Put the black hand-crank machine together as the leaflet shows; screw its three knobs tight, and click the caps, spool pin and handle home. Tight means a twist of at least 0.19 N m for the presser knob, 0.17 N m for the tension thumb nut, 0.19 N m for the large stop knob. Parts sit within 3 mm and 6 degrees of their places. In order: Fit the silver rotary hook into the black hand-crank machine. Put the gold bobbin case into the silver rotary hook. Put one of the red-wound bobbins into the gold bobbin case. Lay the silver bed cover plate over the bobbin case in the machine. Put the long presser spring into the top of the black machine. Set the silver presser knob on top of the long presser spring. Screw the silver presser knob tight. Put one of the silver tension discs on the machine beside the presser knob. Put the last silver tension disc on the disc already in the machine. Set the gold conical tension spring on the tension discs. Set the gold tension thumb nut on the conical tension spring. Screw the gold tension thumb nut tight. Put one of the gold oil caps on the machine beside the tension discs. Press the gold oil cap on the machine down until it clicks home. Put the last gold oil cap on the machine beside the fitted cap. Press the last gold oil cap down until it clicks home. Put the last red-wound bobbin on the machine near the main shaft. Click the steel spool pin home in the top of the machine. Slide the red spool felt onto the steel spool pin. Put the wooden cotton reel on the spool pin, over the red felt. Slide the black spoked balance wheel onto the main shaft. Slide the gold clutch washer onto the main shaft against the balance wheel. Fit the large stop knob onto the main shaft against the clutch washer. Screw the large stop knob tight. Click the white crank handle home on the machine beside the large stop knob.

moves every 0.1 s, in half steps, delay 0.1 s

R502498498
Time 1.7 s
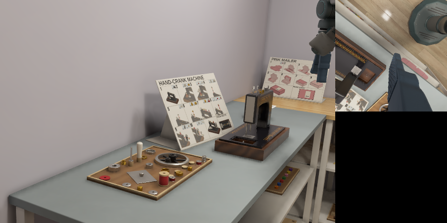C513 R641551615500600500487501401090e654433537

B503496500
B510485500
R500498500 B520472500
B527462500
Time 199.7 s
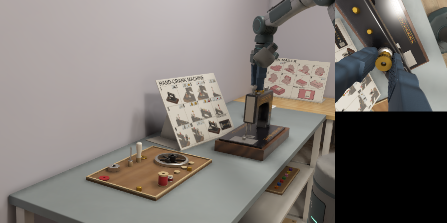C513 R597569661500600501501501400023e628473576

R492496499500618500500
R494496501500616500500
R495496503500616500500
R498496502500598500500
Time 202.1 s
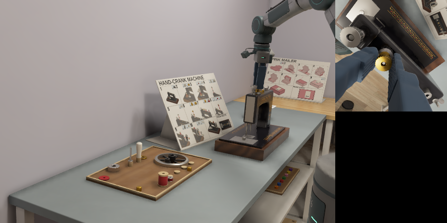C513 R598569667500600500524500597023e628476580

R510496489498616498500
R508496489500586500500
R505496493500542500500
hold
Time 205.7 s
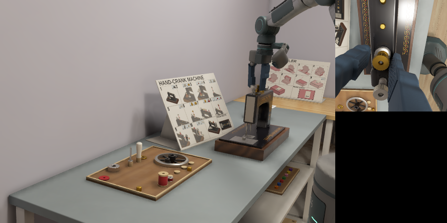C513 R600569662500600500585500447034e629473577

R504496511500396502500
R499498508500420500485
R497498504502450500500
hold
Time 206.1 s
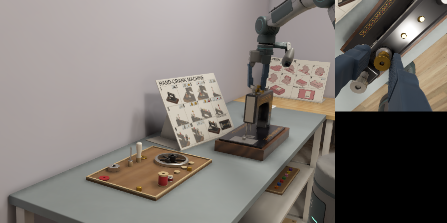C513 R600569664500600500600500504024e629474579

hold
hold
R503496494500514500500
R501496492500538500495
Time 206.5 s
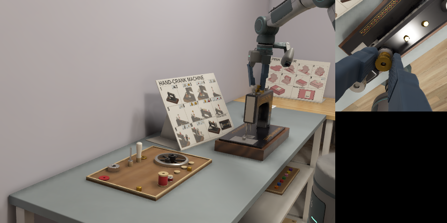C513 R600569664500600500600500502023e629474578

R502496490500568500500
R500496488500596500500
R498496488498610500500
R496496487498616500500
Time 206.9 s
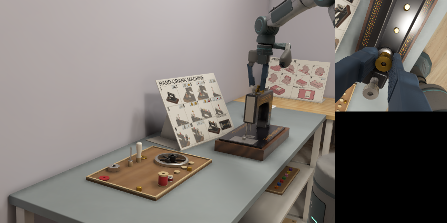C513 R599569662500600500582500443023e629473577

R494496489500616500500
R491496490500616500500
R491496492498616500500
R491496494498616500500
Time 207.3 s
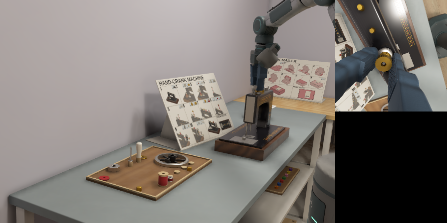C513 R597569661500600500512500401023e628473576

R492496497500616500500
R492496499500618500500
R494496501500618500500
R493496503500616500500
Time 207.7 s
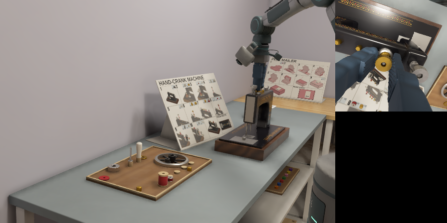C513 R595569662501600500433500426023e627474577

R495496503500596500500
R500496502500568500500
R500496500500546500500
R502496500500540500500
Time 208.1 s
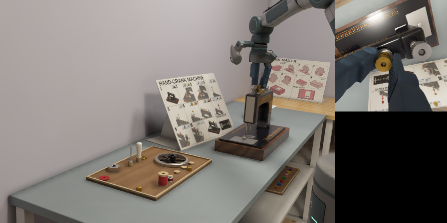C513 R594569663500600500404500471022e626475579

R502496500500538500500
R502496500500538500500
R502496502500558500500
R503496505500588500500
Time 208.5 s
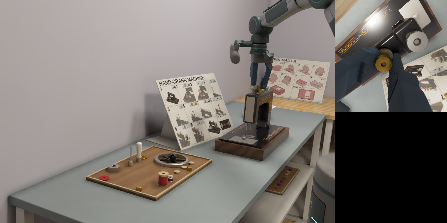C513 R594569664500600500400500497022e626475579

R505496507500610500500
R507496505500616498500
R510496504500616498500
R512496504500616498500
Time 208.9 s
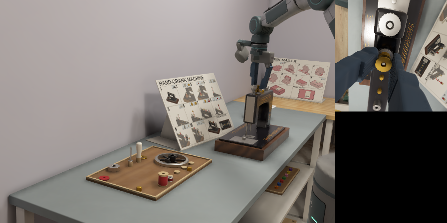C513 R595569666500600500435500576022e626476581

R512496500500618498500
R514496498500618498500
R513496496500616498500
R513496494498616498500
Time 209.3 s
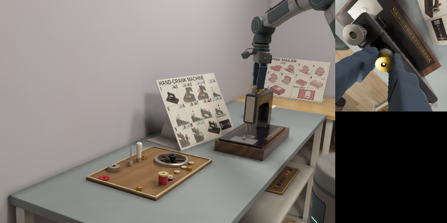C513 R597569667500600500514500599022e627476581

R513496492498616498500
R512496490498616498500
R510496489500586500500
R505496493500542500500
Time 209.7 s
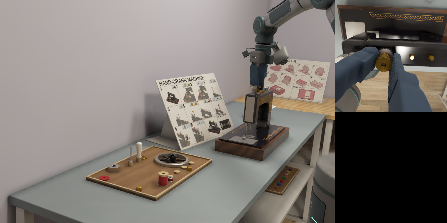C513 R599569666500600500579500561022e628475580

hold
hold
R503496496500498500511
hold
hold
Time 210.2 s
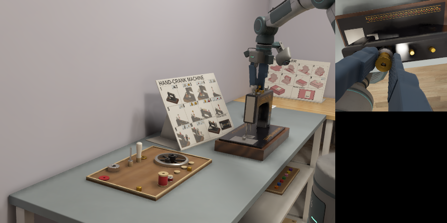C513 R599569666500600500582500557022e628475580

hold
R501498496
R500498498498484500500
R502498502498462500500
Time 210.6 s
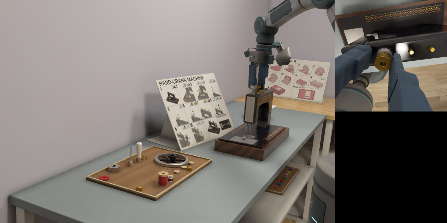C513 R599569666500600500582500558033e628475580

R499498504500430500500
R495498505502400502500
R489498506502382502500
R485498504500378500500
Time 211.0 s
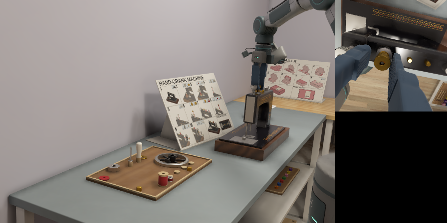C513 R598569667500600500538500593034e627477581

R486496498500378500500
R487496494500378502500
R488496490502378502500
R488498488502380502500
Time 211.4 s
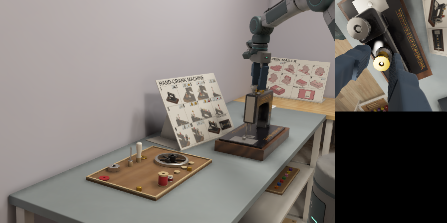C513 R595569667500600499462501592034e626477582

R490498484500380502500
R494496485500378502500
R499496484500378502500
R501496482500378502500
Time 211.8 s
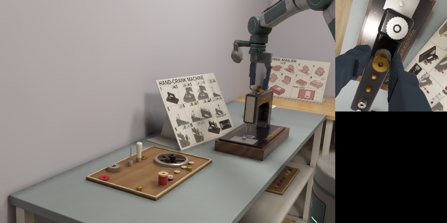C513 R593569665500600500402500518034e626476580

R505498481500380502500
R509498483500380502500
R513496484500378500500
R514496488502378500500
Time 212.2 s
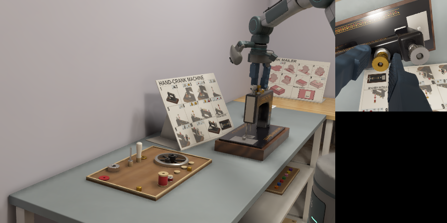C513 R594569662500600500417500445034e626474578

R514496490500378502500
R517498493500380502500
R519498497500380500500
R518496499500378500500
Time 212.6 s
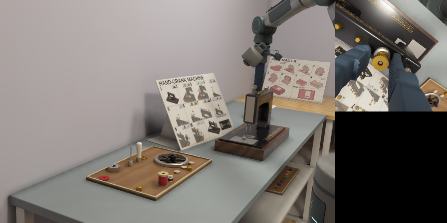C513 R597569660499600500501500400034e628473576

R516496503500378500500
R515498507500378500500
R513498508500378500500
R510498512500380500500
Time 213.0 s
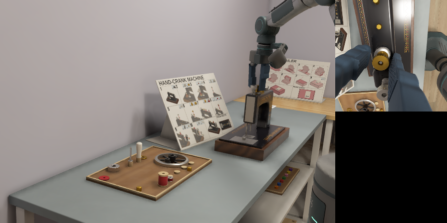C513 R600569661500600500578500438034e629473577

R504496511502396500500
R499498508502420500485
R495498503500450500500
hold
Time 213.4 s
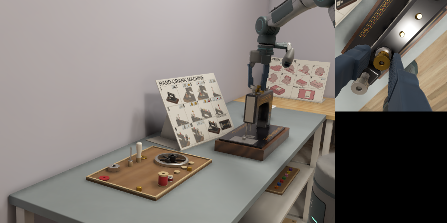C513 R600569664500600500600500501034e629474579

hold
hold
R503496496502516500500
R501496494502538500500
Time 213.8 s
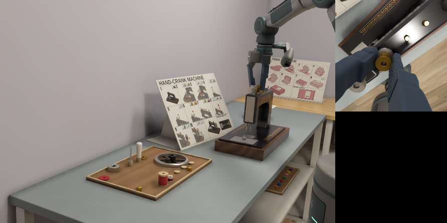C513 R600569664501600500600500505023e628474579

R501496492500568500500
R500496490500594500500
R498496488500610500500
R496496489500616500500
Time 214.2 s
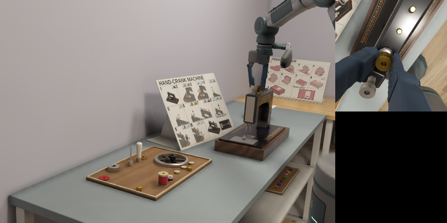C513 R599569662500600500588500452023e628474577

R494496489500618500500
R493496491500616500500
R493496493500616500500
R493496495500616500500
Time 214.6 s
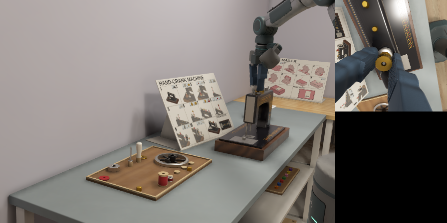C513 R597569661500600500522500402023e628473576

R492496497500618500500
R494496499500618502500
R494496501500616502500
R495496503500616500500
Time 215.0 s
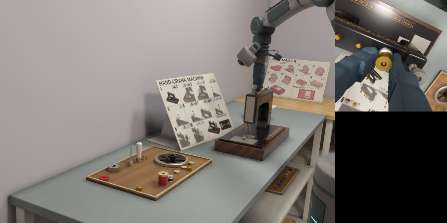C513 R595569662500600500441500419023e627474577

R497496504498618500500
R499496504500618500500
R502496502500598500500
R502496500500566500500
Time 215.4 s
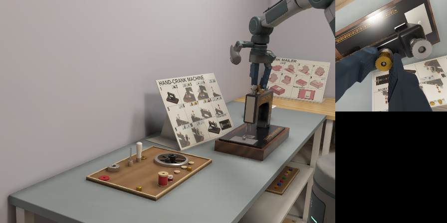C513 R594569664500600500401500490023e626475579

R502496498500546500500
R502496498500540500500
R503496496500538500500
R503496496500538500500
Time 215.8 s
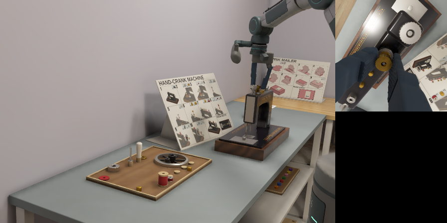C513 R594569665500600500403500524022e626476580

R504496499498558500500
R506496501498588500500
R506496501500590500500
R506496499500566498500
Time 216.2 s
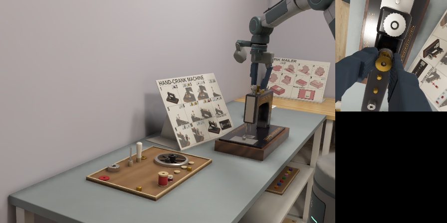C513 R595569666500600500426500567022e626476581

R505496497500546498500
R505496497500540500500
R503496496500538500500
R503496496500538500500
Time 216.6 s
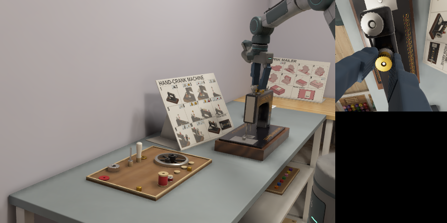C513 R596569667500600500454500589022e627477581

R505496497500558500500
R509496497500588500500
R511496496500610500500
R511496494500616500500
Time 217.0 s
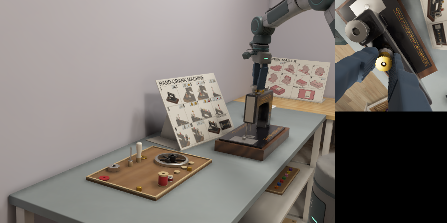C513 R597569667500600500503500600022e627476581

R510496491498616500500
R510496489498616500500
R508496491498588500500
R503496494500542500500
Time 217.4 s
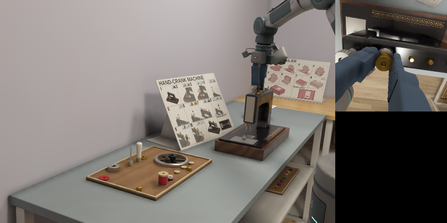C513 R599569666500600500570500572022e628476580

hold
hold
R500496498500500500511
hold
hold
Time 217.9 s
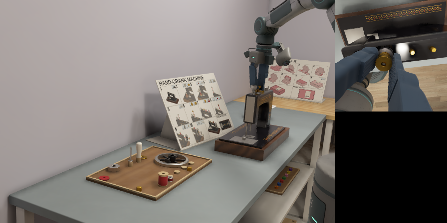C513 R599569666500600500582500557022e628475580

hold
R501498496
R502498498500484500500
R504498503500462500500
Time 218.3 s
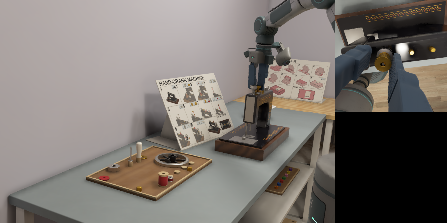C513 R599569666500600500582500558033e628476580

R501498504500430500500
R495498505500402500500
R489498504500388500500
R486498502500384502500
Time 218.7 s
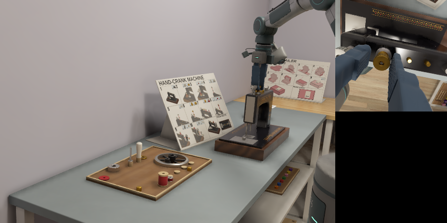C513 R598570667500600500539500592034e627477582

R486496498502384502500
R487496494502382502500
R487496492502382502500
R489498490500384500500
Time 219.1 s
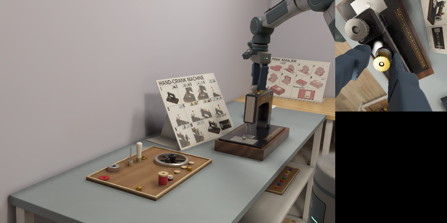C513 R595569667500600500456500590034e626477581

R492498487500384500500
R494496485500384502500
R497496483500384502500
R499496482500382502500
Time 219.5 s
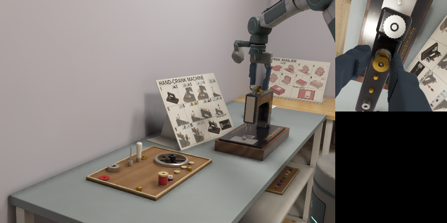C513 R593569665500600500404500527034e625476580

R503498482500382502500
R507496483500384502500
R511498484500384502500
R512496486500384500500
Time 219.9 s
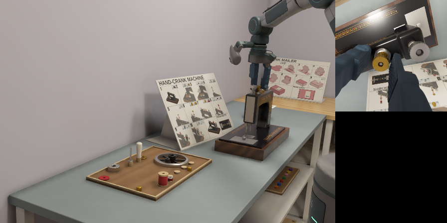C513 R594569662500600500416500445034e626474577

R514496488500384500500
R515498492500382500500
R517498495500382502500
R517496497500384502500
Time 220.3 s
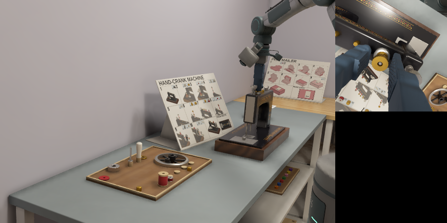C513 R596570660500600500487500401034e628473576

R516496501500384500500
R515498505500384500500
R511498506500398500500
R505498507500422500479
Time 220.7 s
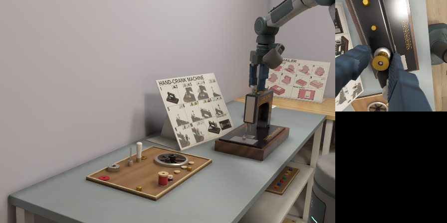C513 R599569661500600500565500424034e629473577

R501496506500452500500
R500498502500480500500
hold
R502498498502500500500
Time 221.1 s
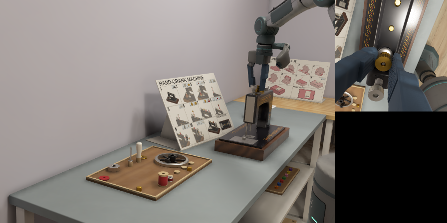C513 R599569662500600499584500446023e628474578

R503498496502514500500
R501498494500538500500
R497498491500568500500
R495498491500594500500
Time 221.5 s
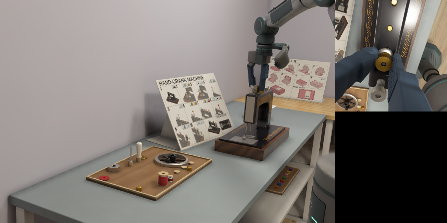C513 R599569662500600500577500437022e628474577

R493498493500608500500
R493498493500612500500
R493498495500612500500
R492498497500612500500
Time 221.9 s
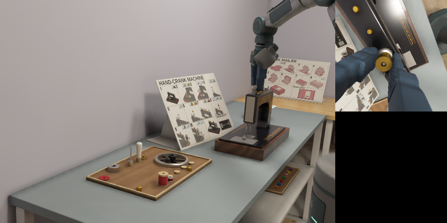C513 R597569661500600500505500400022e628473577

R492498499500614500500
R494498501500614500500
R495498503500614500500
R497498506500614500500
